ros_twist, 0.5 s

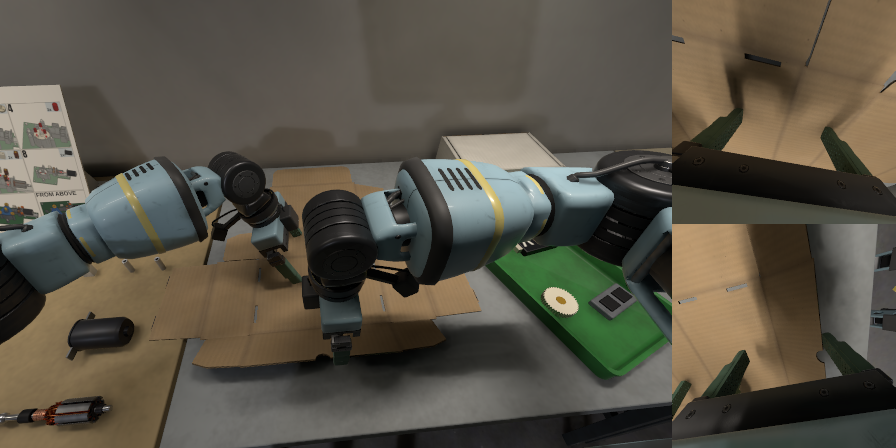R 390 -27 59, 4 0 -100, -100 -1 -4, 102. L 563 42 17, 0 -34 -94, 100 0 0, 109. Base. Head -5 46. Camera 176 -7 497, 69 -6 -72, -9 -100 0

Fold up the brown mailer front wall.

right_twist: {linear: {x: -0.053, y: -0.079, z: -0.071}, angular: {x: 0.00, y: 0.00, z: 0.00}}
right_gripper: {position: 0.100}
left_twist: {linear: {x: 0.000, y: 0.000, z: 0.000}, angular: {x: 0.00, y: 0.00, z: 0.00}}
left_gripper: {position: 0.110}
cmd_vel: {linear: {x: 0.000, y: 0.000}, angular: {z: 0.000}}
head: {pan: 0.00, tilt: 0.00}
